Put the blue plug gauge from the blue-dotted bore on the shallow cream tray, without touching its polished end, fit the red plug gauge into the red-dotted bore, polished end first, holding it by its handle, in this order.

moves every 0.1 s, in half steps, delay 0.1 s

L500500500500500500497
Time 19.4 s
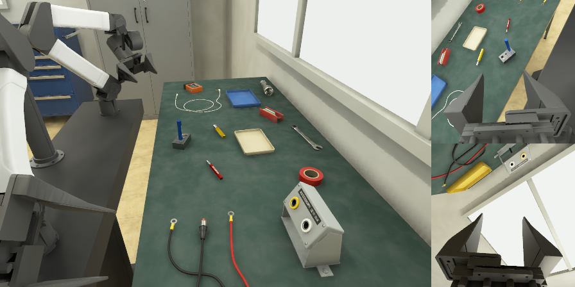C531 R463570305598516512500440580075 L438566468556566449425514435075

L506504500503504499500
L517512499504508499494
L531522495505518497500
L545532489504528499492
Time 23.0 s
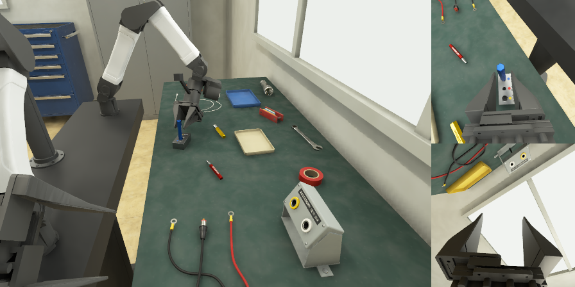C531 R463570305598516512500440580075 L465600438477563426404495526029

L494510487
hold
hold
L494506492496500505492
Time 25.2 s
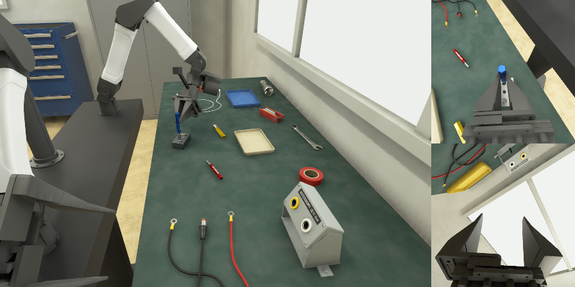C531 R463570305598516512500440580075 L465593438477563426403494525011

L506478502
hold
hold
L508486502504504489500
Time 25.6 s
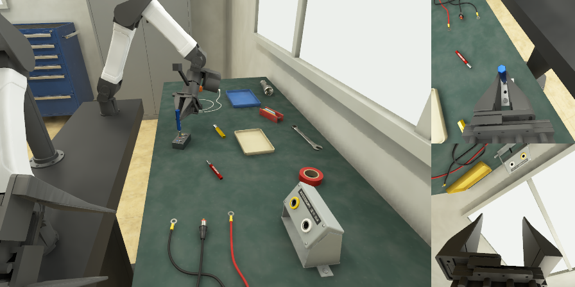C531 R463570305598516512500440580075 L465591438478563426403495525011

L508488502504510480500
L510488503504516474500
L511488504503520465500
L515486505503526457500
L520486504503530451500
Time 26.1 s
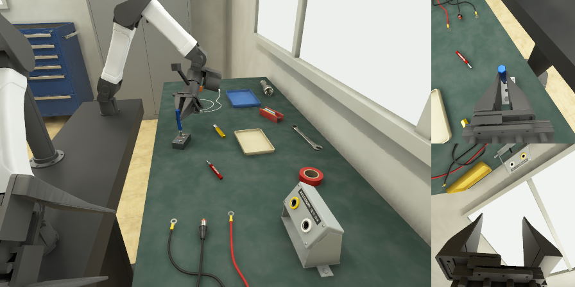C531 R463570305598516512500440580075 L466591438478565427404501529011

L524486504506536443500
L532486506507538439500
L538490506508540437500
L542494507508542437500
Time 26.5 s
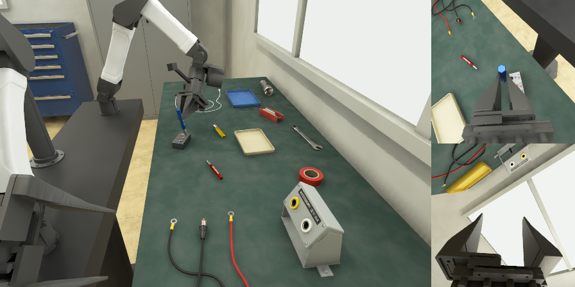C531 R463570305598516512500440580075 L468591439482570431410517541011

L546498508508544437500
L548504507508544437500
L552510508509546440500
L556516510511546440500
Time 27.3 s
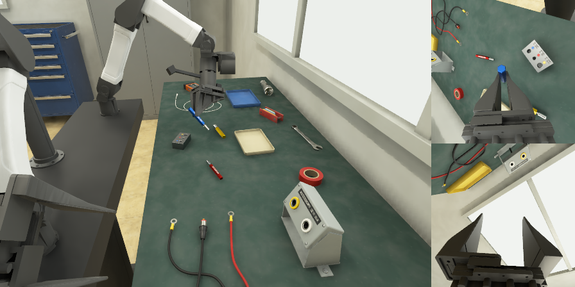C531 R463570305598516512500440580075 L481591441496579439445549568011

L584526508515544442500
L589526510515546442500
L593528511517546442500
L597528511519546441500
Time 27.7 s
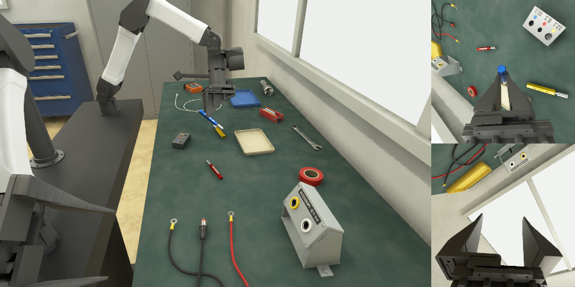C531 R463570305598516512500440580075 L491593442505582443469556577011

L599528511519544441500
L598526509521544442500
L596526510521542442500
L596526510521542442500
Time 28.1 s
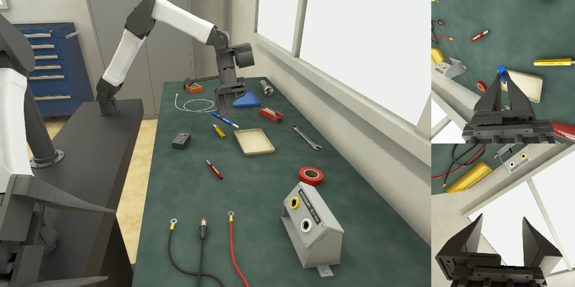C531 R463570305598516512500440580075 L502595443515583447495554584011

L594528509524542440500
L594528509524542440500
L590524508526542439500
L587520509526540439500
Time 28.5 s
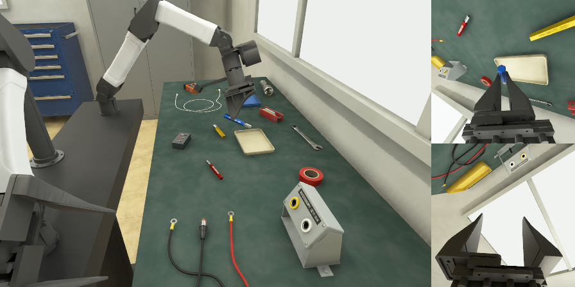C531 R463570305598516512500440580075 L511597445525583450520546587011

L584514508527540437500
L578510506527538437500
L570512504529538438500
L556516501530536440500
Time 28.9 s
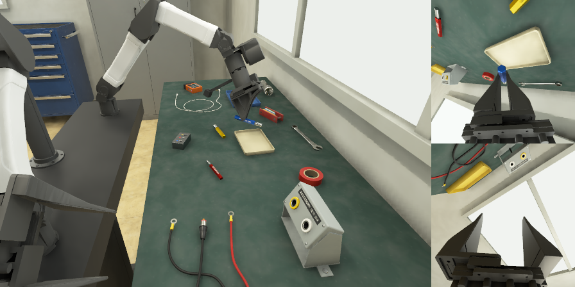C531 R463570305598516512500440580075 L520598446537580453541530586011

L542516499529534444500
L539510498528532446500
L535498497525528449500
L530486497519524454500
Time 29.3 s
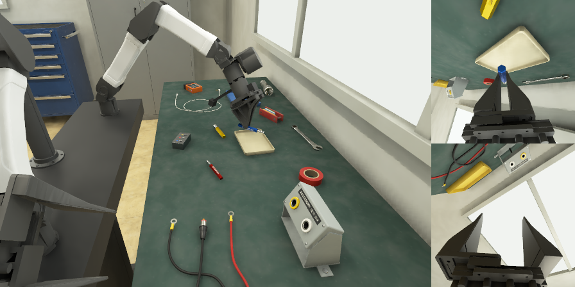C531 R463570305598516512500440580075 L521607446542580457556514582011

L528478497515518461500
L525476495
L520474496508510475500
hold
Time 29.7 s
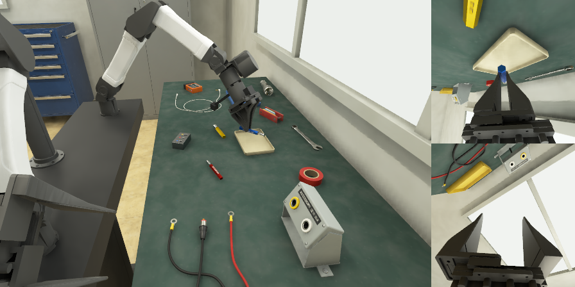C531 R463570305598516512500440580075 L523608446548577458562504578011

hold
hold
L514502494499504489500
L513532494498506493500
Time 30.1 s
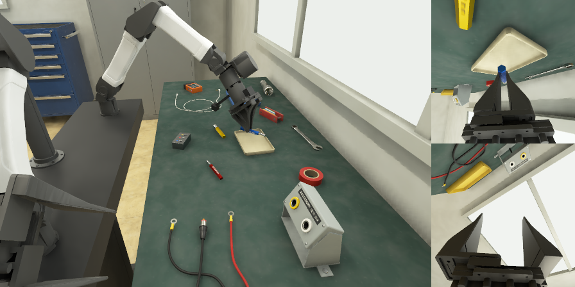C531 R463570305598516512500440580075 L523608446549577458563502577011

L512552495
L507566498499506497500
L499576497
L488578498498506506500
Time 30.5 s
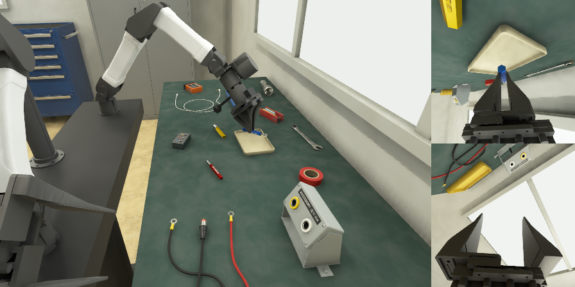C531 R463570305598516512500440580075 L525612446551575458564500577011

L486564498
L492544498
L499528496498504499500
L495528496497504501510
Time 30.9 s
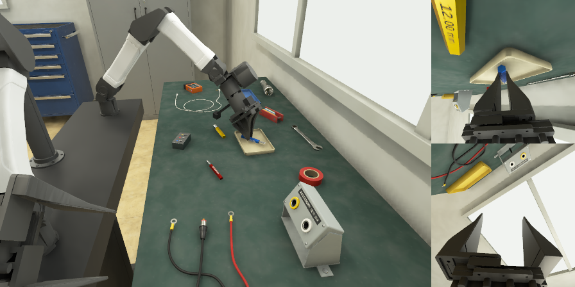C531 R463570305598516512500440580075 L525616446549576457564501577011

L492528498499504502507
L492526498499504504507
L490522499
L492516499
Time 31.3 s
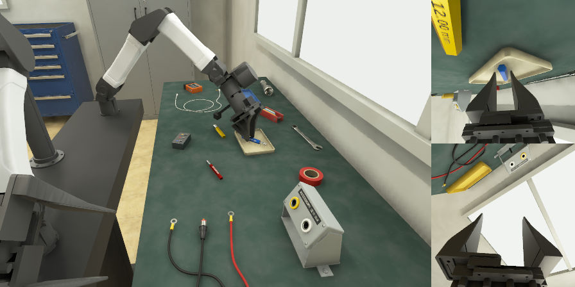C531 R463570305598516512500440580075 L525616446550575457565501576028

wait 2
R504502501512502508500 L499482497500502500500
R509502505524502516495 L503454499499502497500
R517504514535500522500 L500438500
R525504521543496529497 L494426504500502500500
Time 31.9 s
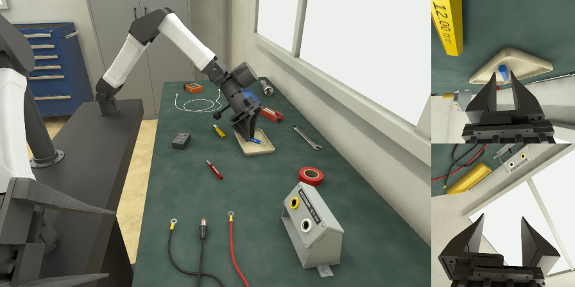C531 R463570307597518513501436577070 L524616446549576457565501576028

R534504526546494532500 L480416510499504502500
R539504529546492534496 L469406517499504504500
R542506533546492538500 L462392526
R546508534544492539496 L457382535498504499500
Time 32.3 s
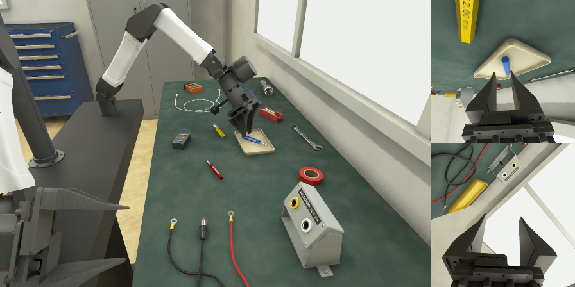C531 R467572312593527524505423563063 L521609447547577457565502576028

R550508535541492541500 L458382539497502497500
R553508538539492542496 L461394536497502495500
R553510543538494544500 L466420527
R556512548537494548496 L470450515498502499500
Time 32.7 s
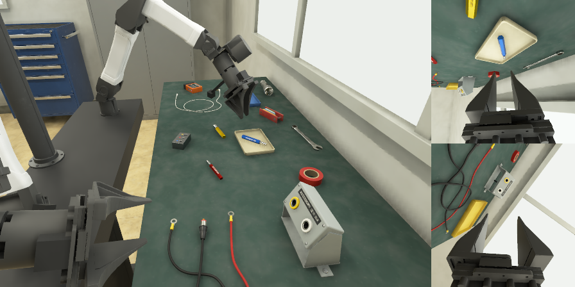C531 R473573319585536538515414548055 L519593452551574457565500576028

R557512550535496549500
R558514555531496552496
R557518558531498554500 L479496506
R557520565528498557496 L484492505
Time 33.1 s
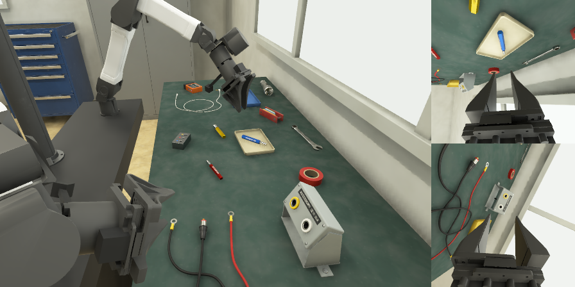C531 R479575328573546550531412536047 L517592452550575457565501576028

R554526568525498561500
R552532572522500562496
R551536577517500564500
R546540584514502568496
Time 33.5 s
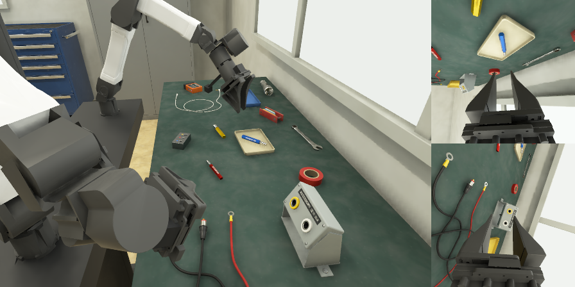C531 R485578339558556559549418529039 L517592452550575457565501576028

R542544591511502571500
R541546595504502571500
R539550599500502571500
R538554605494502572500
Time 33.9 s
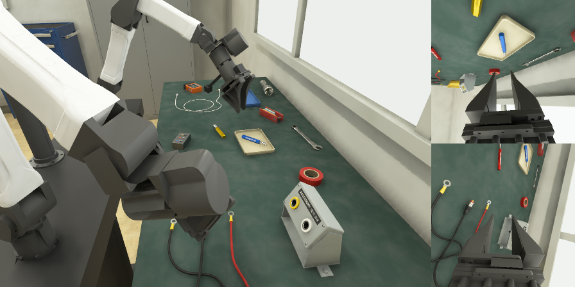C531 R490584352539566564568433529035 L517592452550575457565501576028

R533560607489504572500
R528564610484504570500
R521568612478504568500
R513572616473504565500
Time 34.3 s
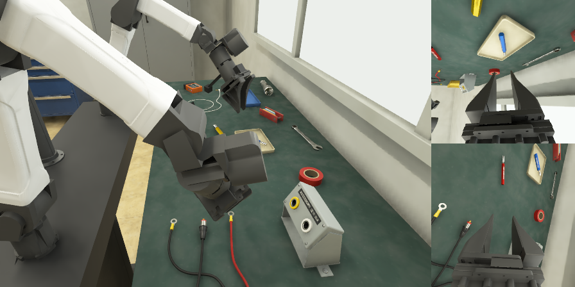C531 R495591368517576563582454534035 L517592452550575457565501576028

R508574618468504561500
R502574618465502556500
R495574614463502549500
R491572606463502543500
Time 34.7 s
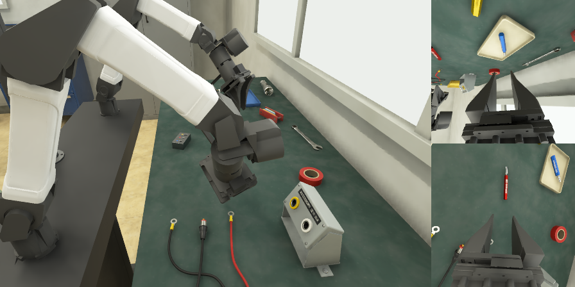C531 R496599385497584554589478540035 L517592452550575457565501576028

R486566594463502536500
R485558586467502529500
R489550574472500522500
R492540563476500515500
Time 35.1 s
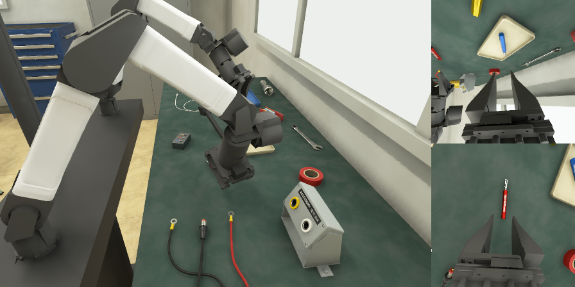C531 R495606399485589543590494544035 L517592452550575457565501576028

R496532545482500511500
R497524528487500508500
hold
hold
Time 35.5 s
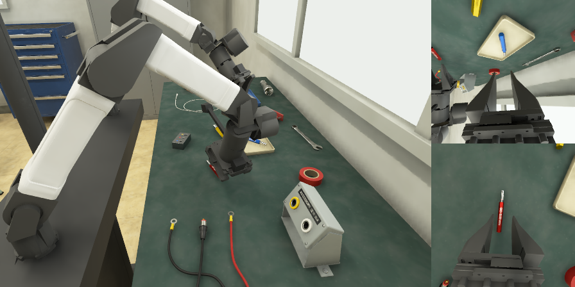C531 R494608405482591538589499545035 L517592452550575457565501576028

hold
hold
R504516506496502499497
R505522510499502496495
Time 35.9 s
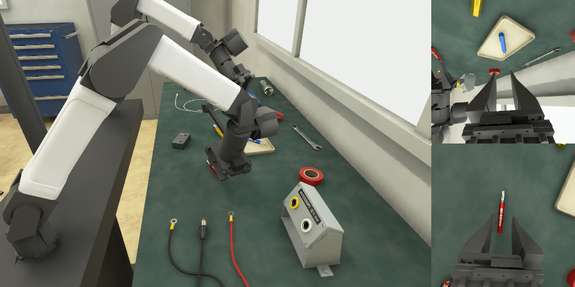C531 R494608405481591538589500545035 L517592452550575457565501576028

R498538512497502495500
R489554513497502497500
R480566510
R475568507493500502497
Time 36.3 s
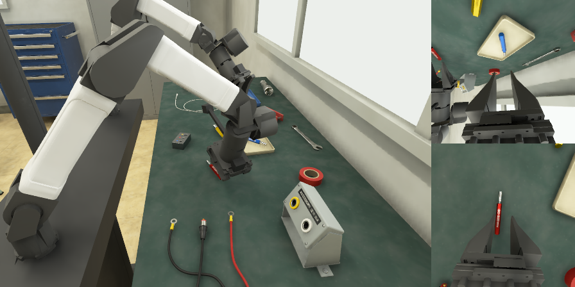C531 R494611406483591538589498545030 L517592452550575457565501576028

R478564503
R485558501495500503500
R490550499495500503500
R490546497
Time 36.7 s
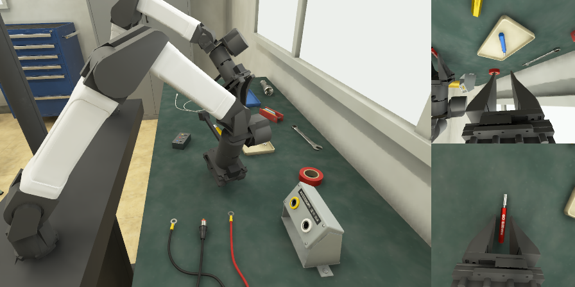C531 R492616407483591537589499545027 L517592452550575457565501576028

R490540497494502504500
hold
R489534496494502504492
hold
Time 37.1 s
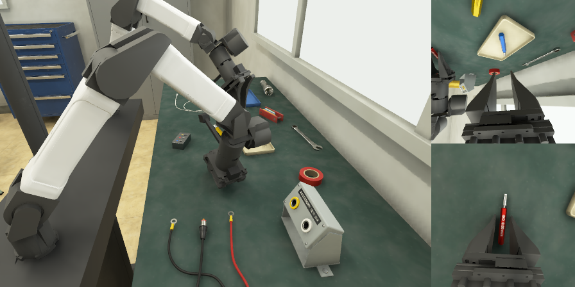C531 R492617407483591537589499545027 L517592452550575457565501576028

hold
R492534498
R492534498495500503481
hold
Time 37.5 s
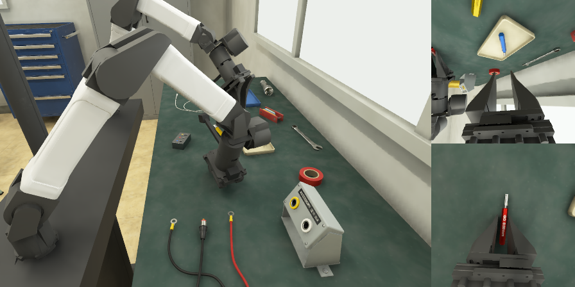C531 R491617407481591537590501545010 L517592452550575457565501576028

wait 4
R500522500498494493500
R502508501500488487500
R506494502502482480500
R508482502502476473500
R507474504504470468500
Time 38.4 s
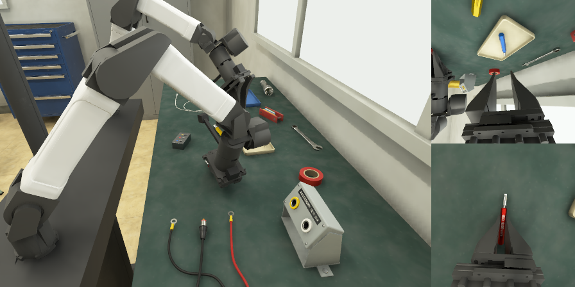C531 R491617407482591537588498548010 L517592452550575457565501576028

R506468508504466461500
R505460512506460456500
R501454515508456454500
R498454518509454452500
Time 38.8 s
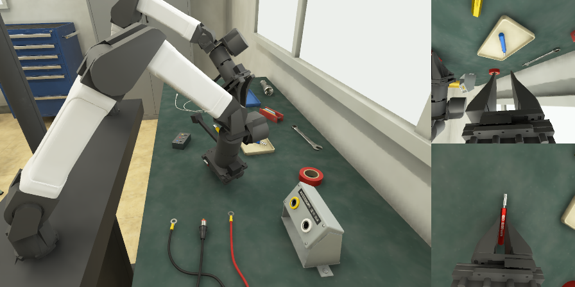C531 R491614407489592537580486558010 L517592452550575457565501576028

R496456520509456452500
R494460517507460458500
R493466517505468466500
R496472513505476472500
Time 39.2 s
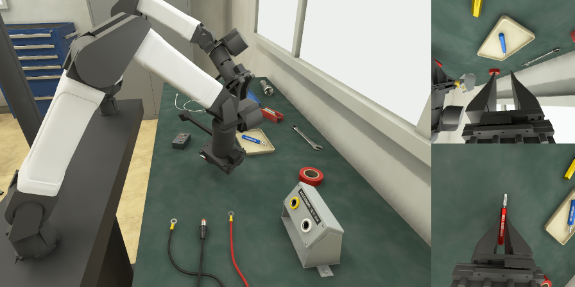C531 R490610409497592539566473570010 L517592452550575457565501576028

R499476510
hold
hold
hold
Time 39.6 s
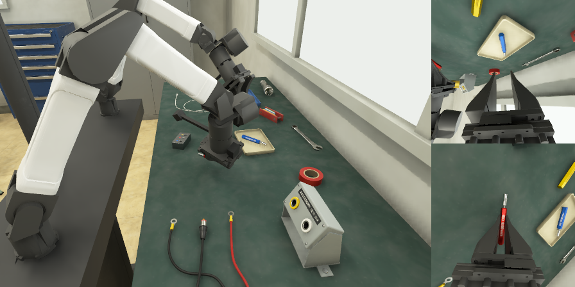C531 R489609410500592539561469573010 L517592452550575457565501576028

R506482506502488482500
R510480509502480473500
R507474517503472463500
R505470525506464456500
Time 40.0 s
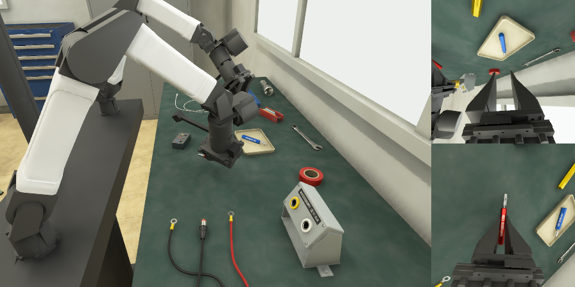C531 R490609411502592539556466576010 L517592452550575457565501576028

R500464532507458452500
R497460537507456447500
R493460540507454446500
R490458543508454444500
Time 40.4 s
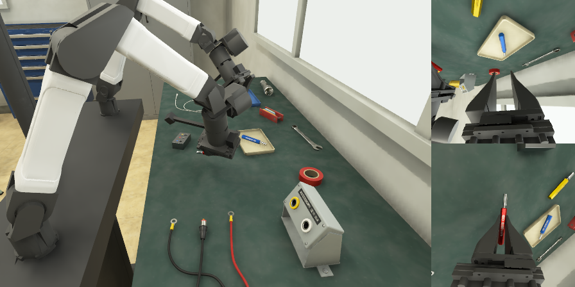C531 R488606414510590542537457582010 L517592452550575457565501576028

R489458547508456444500
R488458549508456444500
R488458551506458443500
R487456553506458441500
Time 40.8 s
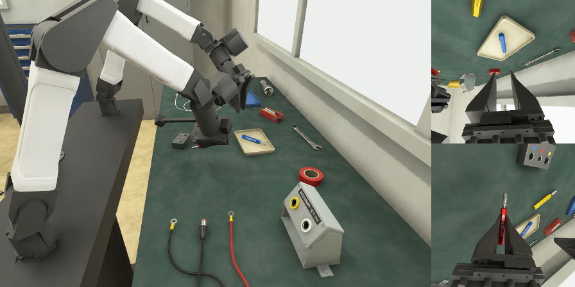C531 R485603420519586547512450586010 L517592452550575457565501576028

R487456555506458441500
R485454554507458439500
R484454556507458439500
R485454554510460438500
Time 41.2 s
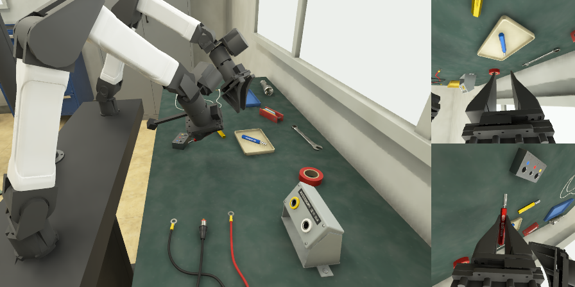C531 R481599426527580553486449585010 L517592452550575457565501576028

R485454554510460438500
R485452554510462438500
R485452554510464438500
R485450554510464436500
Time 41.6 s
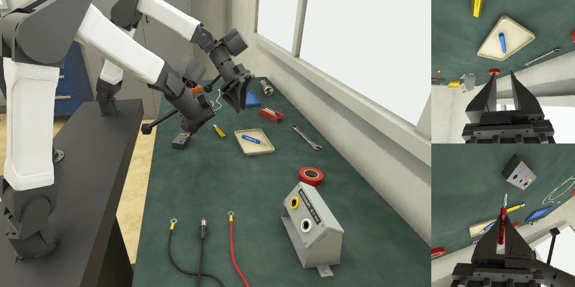C531 R477597432534573560462453579010 L517592452550575457565501576028

R485448552511464434500
R487448548511466434500
R490448545511468434500
R493450542511468434500
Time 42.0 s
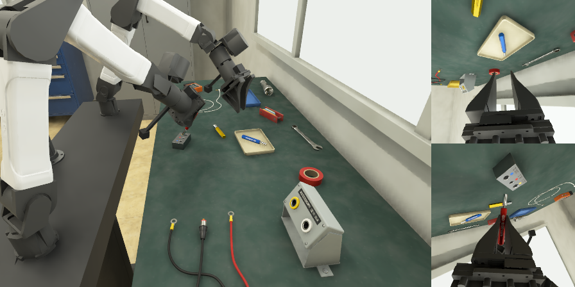C531 R473594438539563567440463571010 L517592452550575457565501576028

R494454538512470437500
R493460534512472437500
R493470527509474440500
R491480522508476442500
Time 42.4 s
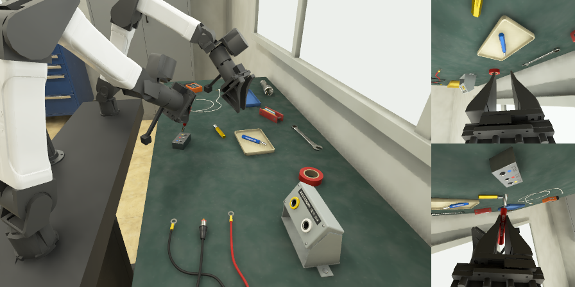C531 R470593442543553573425476561010 L517592452550575457565501576028

R491492516507478447500
R492502512504480455500
R492510510503486465500
R495516509500490473500
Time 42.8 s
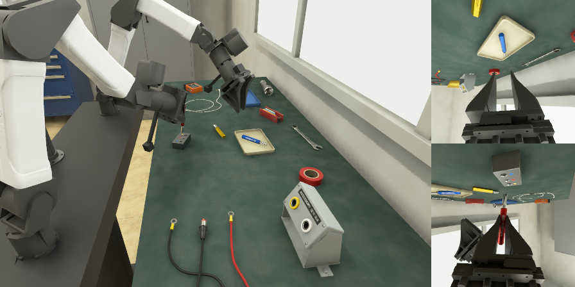C531 R468594443544545578416490554010 L517592452550575457565501576028

R493524508
R490530505496494486500
R489534501
R490530499
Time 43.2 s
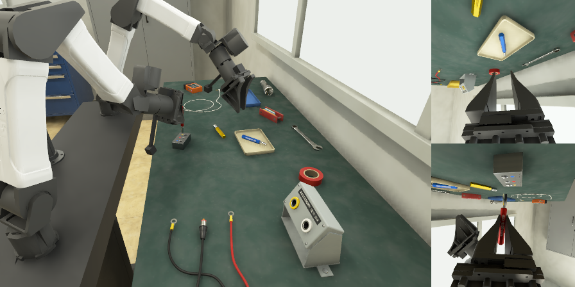C531 R467595444545542579414496551010 L517592452550575457565501576028

R494526500
R494520500497500495500
R496516501
R496514501
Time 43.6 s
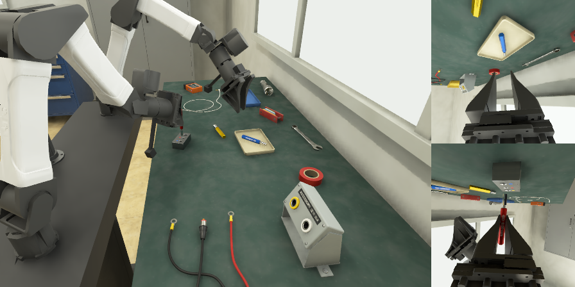C531 R466597444545542579414497550010 L517592453550575457565501576028

hold
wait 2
R502508507500500494500
R508502513502500492500
R510502520503500490500
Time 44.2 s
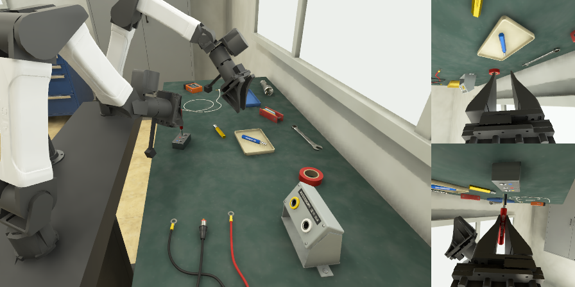C531 R466597444545542579414498551010 L517592453550575457565501576028

R511504525
R509504524
R507504523
R503504518504500493500
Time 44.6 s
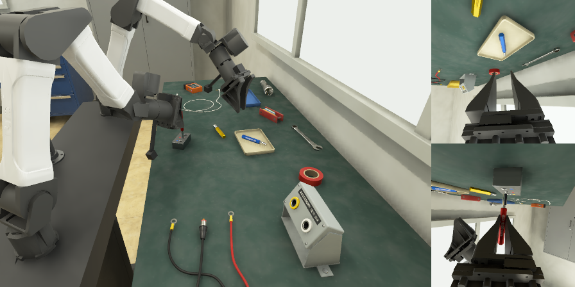C531 R467600445546542578414500551010 L517592453550575457565501576028

R501508511502500494500
R498514506499500496500
R496522501496500499500
R494532492491500501500
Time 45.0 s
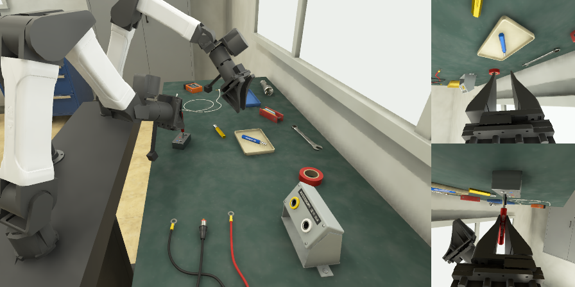C531 R467600445546541579414500551010 L517592453550575457565501576028

R492542485489500503500
R492544485486500504500
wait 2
R492550480
R490556478487498506500
R489564475487498508500
R488572473485498508500
R488576471484498510500
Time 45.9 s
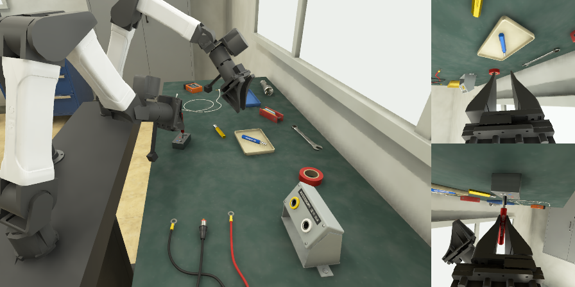C531 R467603445546542578414500551010 L517592453550575457565501576028

R487576468
R486582464480498510500
R485588462479498512500
R482588458477498513500
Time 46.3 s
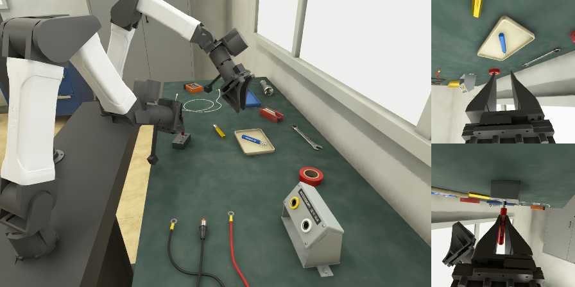C531 R467604445546541579414500551010 L517592453550575457565501576028

R481590456475498513500
hold
R481584456
hold
hold
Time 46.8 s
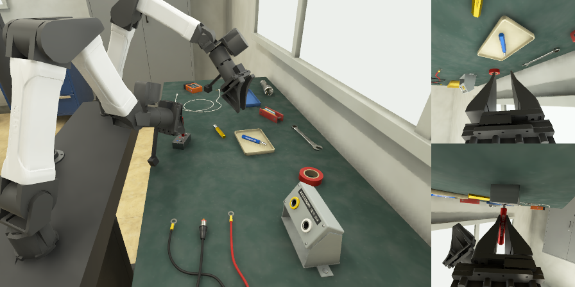C531 R467605445546541579414500551010 L517592453550575457565501576028

R486560466480498510510
R490538478487498506495
R497514491495500503493
R504480508505500497504
R505476510
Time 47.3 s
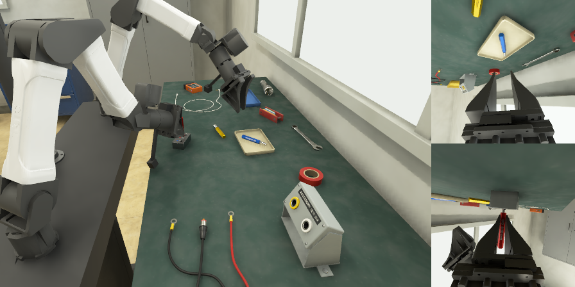C531 R467607444545543578414500550014 L517592453550575457565501576028

R505478510505500497514
R505478510
R504478508
R499478496503500499500
